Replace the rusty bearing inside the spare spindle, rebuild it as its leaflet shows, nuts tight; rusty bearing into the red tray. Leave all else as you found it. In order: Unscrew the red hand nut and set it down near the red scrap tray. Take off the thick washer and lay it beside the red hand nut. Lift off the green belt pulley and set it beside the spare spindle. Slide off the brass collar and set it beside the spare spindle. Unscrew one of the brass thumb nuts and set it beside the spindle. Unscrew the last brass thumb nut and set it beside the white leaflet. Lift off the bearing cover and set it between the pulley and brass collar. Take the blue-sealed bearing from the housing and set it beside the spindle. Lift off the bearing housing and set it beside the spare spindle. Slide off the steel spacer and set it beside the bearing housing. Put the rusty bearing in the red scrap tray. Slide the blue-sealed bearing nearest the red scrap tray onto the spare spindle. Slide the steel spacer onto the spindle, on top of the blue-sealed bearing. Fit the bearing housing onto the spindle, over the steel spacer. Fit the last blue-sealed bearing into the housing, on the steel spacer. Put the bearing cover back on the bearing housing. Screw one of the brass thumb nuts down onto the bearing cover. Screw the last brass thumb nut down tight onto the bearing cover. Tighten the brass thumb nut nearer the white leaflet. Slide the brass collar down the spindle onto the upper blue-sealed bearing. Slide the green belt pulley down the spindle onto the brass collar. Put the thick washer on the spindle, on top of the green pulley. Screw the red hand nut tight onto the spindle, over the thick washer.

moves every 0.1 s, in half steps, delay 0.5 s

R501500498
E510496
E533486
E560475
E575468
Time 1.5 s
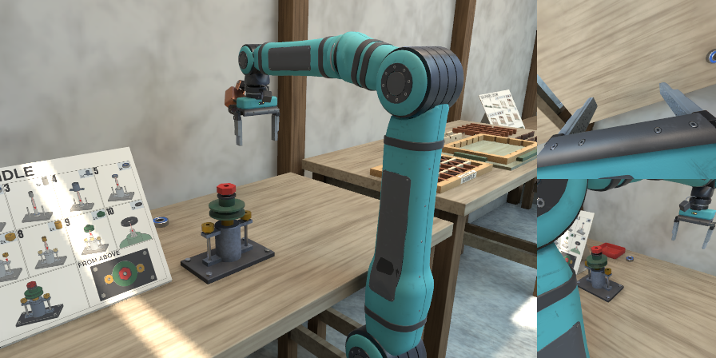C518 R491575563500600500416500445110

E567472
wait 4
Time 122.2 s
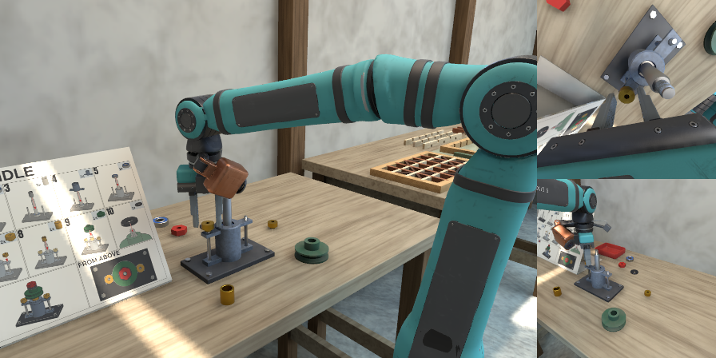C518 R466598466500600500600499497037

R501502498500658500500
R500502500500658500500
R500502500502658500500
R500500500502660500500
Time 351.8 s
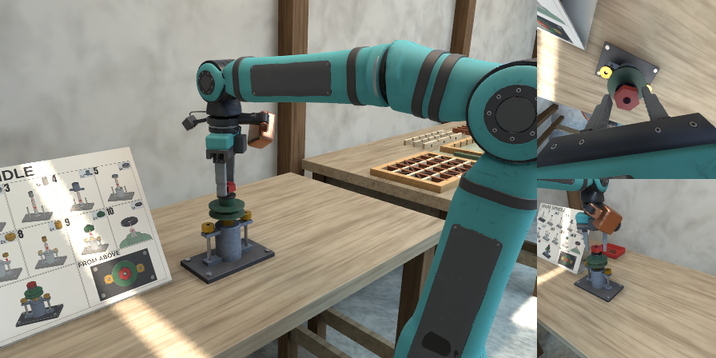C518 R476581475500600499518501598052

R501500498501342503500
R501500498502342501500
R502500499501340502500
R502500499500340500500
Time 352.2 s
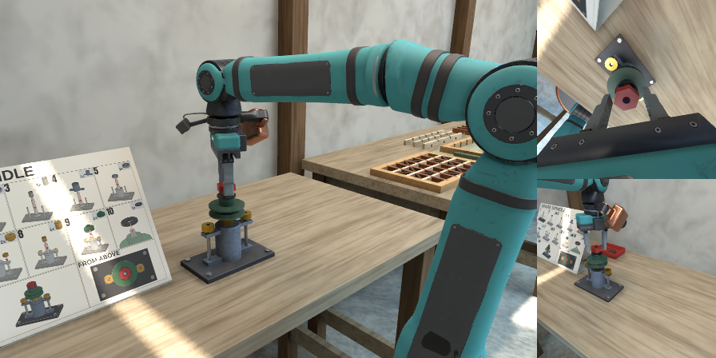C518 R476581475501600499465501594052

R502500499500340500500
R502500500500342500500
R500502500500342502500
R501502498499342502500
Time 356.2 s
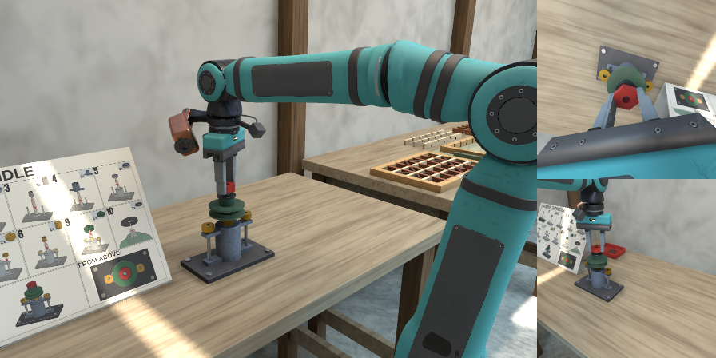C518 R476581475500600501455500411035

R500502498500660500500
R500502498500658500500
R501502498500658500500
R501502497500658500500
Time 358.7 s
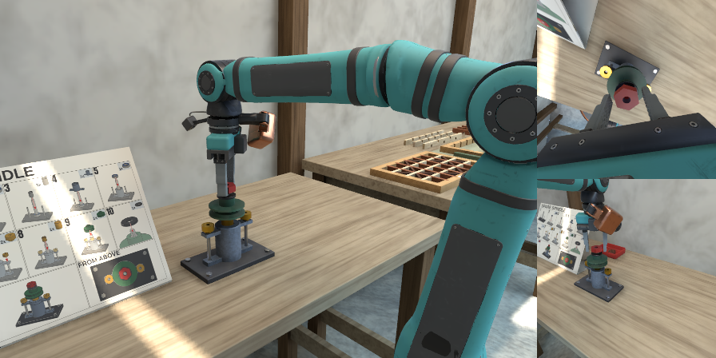C518 R476581475500600499513501599052

R501500499500340500500
R502500499500340500500
R502500499500342500500
R502500500500342502500
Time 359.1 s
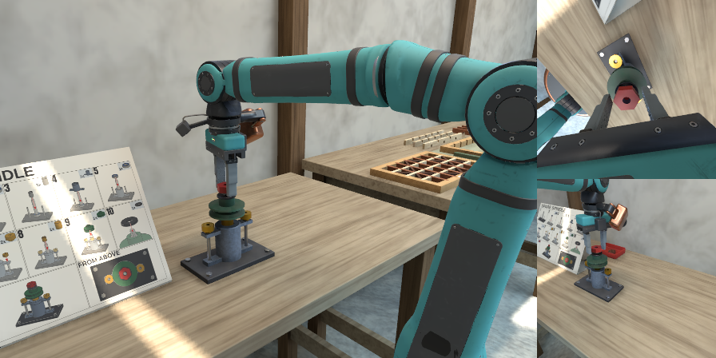C518 R476581475501600499445501584052

R500500500500342502500
R500500500499340502500
R501500498500340500500
R501500498500340500500
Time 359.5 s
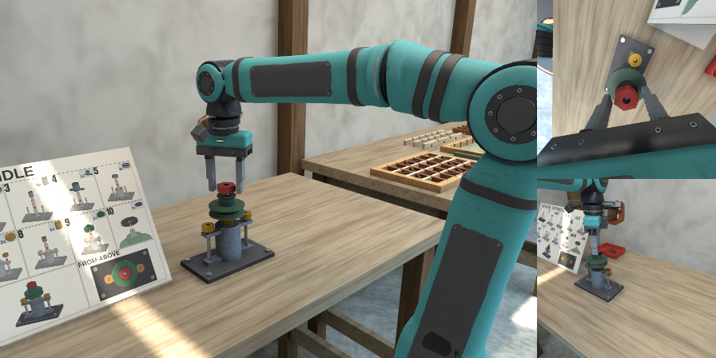C518 R476581475501600500401501516052

R502502499500342500500
R502502499500342500500
R502502499500342500500
R500500498500340500500
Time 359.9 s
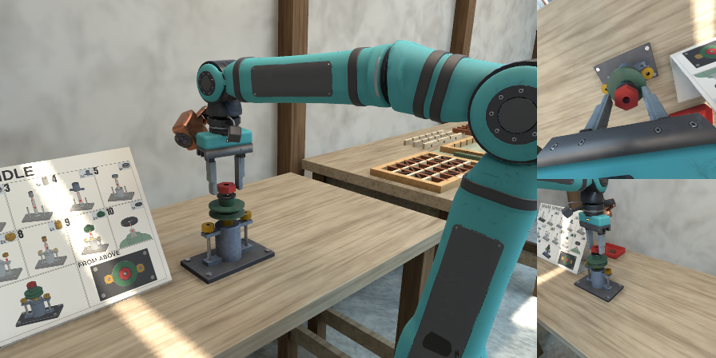C518 R476581475500600501422500438052

R500500498498340500500
R501500498499340497500
R501500498499342497500
R501500499500342500500
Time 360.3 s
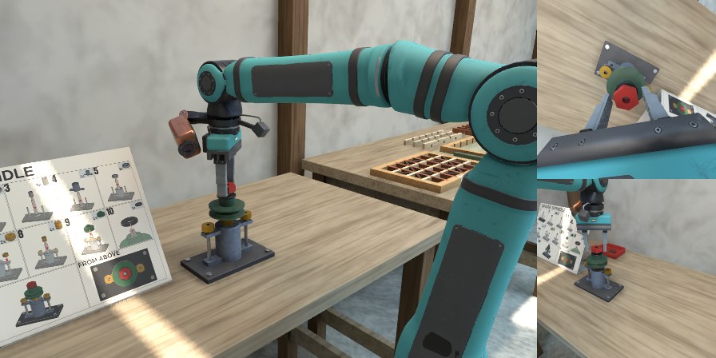C518 R476581475500600501493501400052

R502500499500342500500
R502500499500346500500
R500500500500382500500
R500500500500428500460
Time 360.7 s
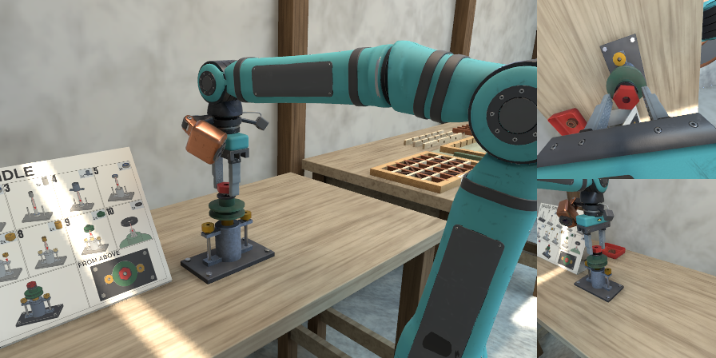C518 R476581475499600500569500428052

R500500498500468500460
R501502498500488500460
R501502498500496500490
R501502498500504500490
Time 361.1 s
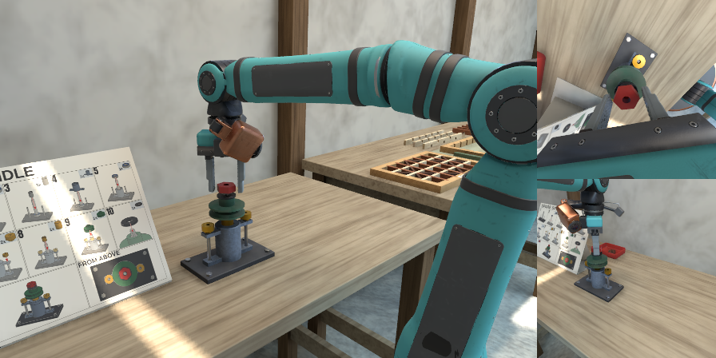C518 R476581475500600500600500502052

R501502498500542500490
R501502498500588500500
R501502498500628500500
R500502498500648500500
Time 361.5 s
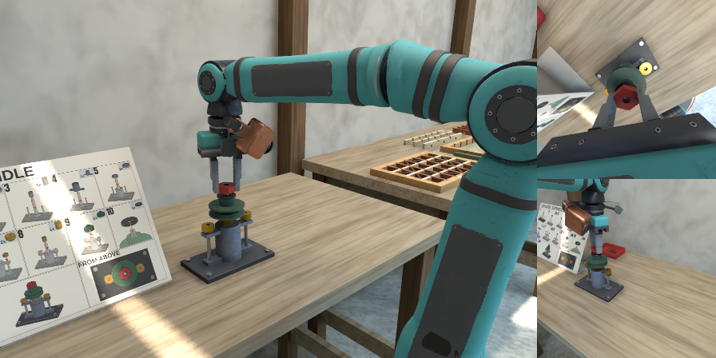C518 R476581475500600499594500533035

R500502498500654500500
R500502498500658500500
R501502497500658500500
R502502499500660500500
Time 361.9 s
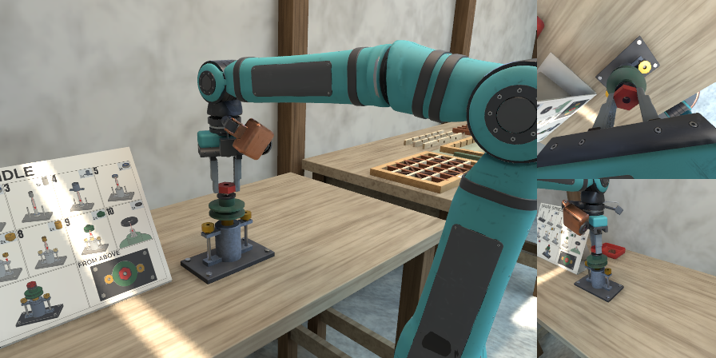C518 R476581475500600499598500518035

R501502499500660500500
R501502498498660499500
R501502498500658500500
R500502498500658500500
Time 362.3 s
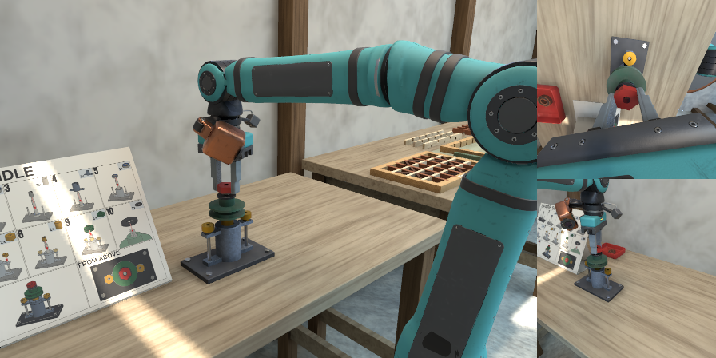C518 R476581475499600500583501444035

R500502498500658500500
R499502498498660501500
R501502497498660501500
R502502499500660500500
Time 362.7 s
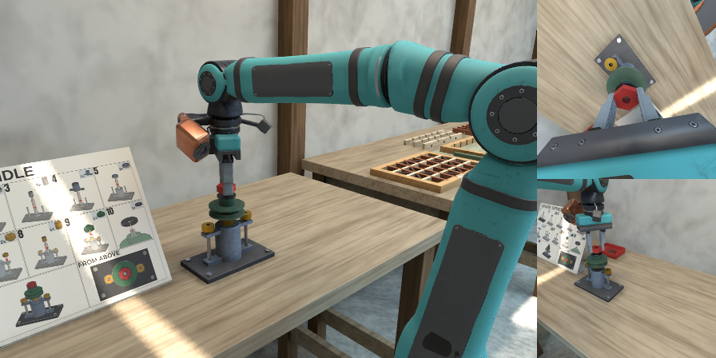C518 R476581475499600500514500401035

R501502498500660500500
R501502498500660500500
R501502498500660500500
R500502498500658502500
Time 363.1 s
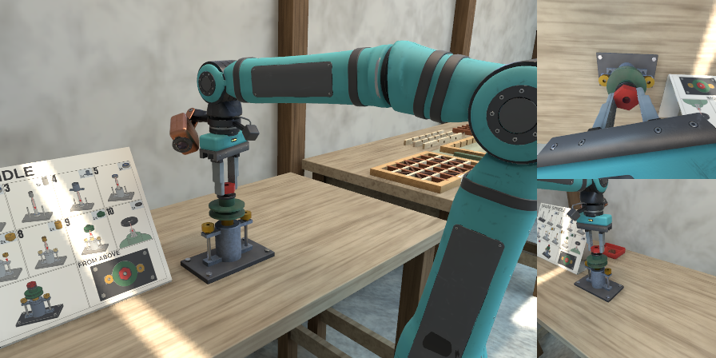C518 R476582475500600501437501423035

R500502498500658502500
R501502497500658500500
R501502497500660500500
R501502499501660501500
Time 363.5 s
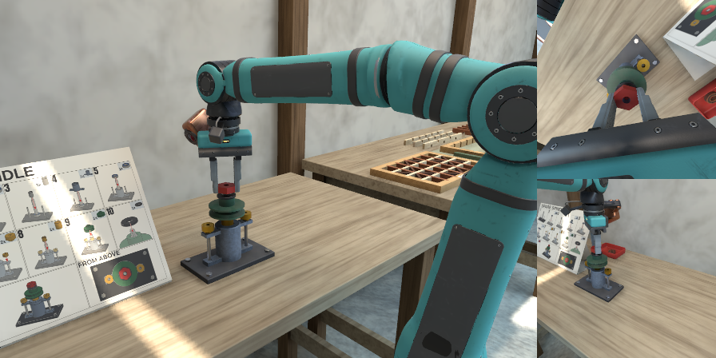C518 R476582475501600501400501495035

R501502498502658501500
R501502498500626500500
R500502498500582500500
hold
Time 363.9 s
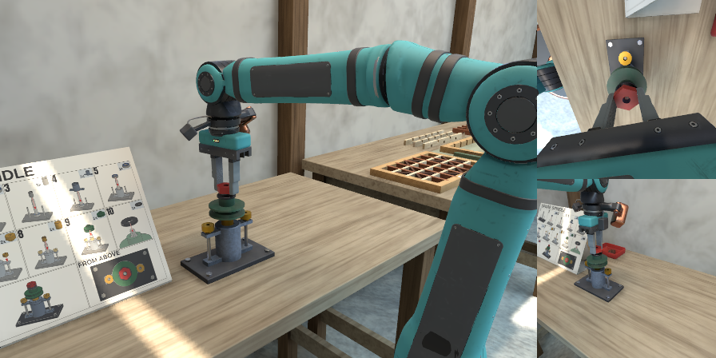C518 R476582475501600500429501570035

hold
hold
hold
R502502498500500500517
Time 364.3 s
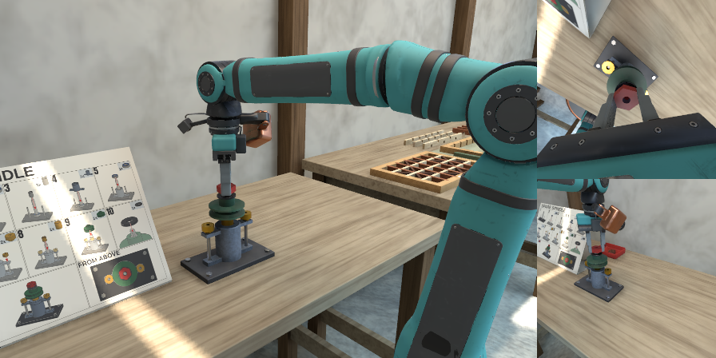C518 R476582475501600499502500600035

hold
hold
hold
R500500500502498502500
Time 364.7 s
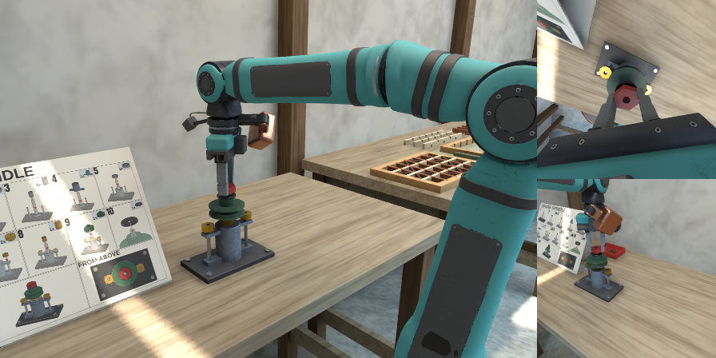C518 R476582475500600499519501598035

R500500500500466502500
R500500500500422502500
R502500500500380500500
R502500498500356500500
R502500498502346500500
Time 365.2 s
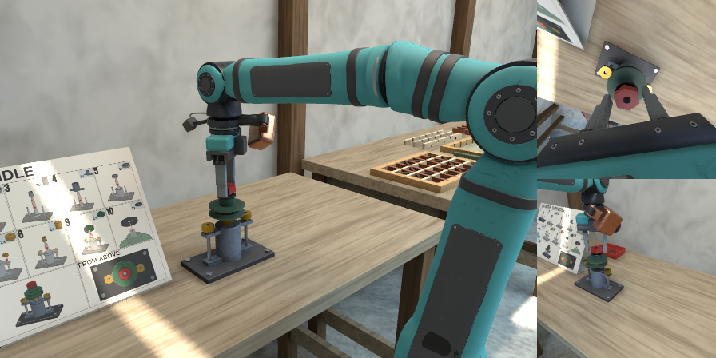C518 R476582474501600499519501598052

R501500498500342500500
R501500498502340501500
R501500498500340500500
R502500499501340502500
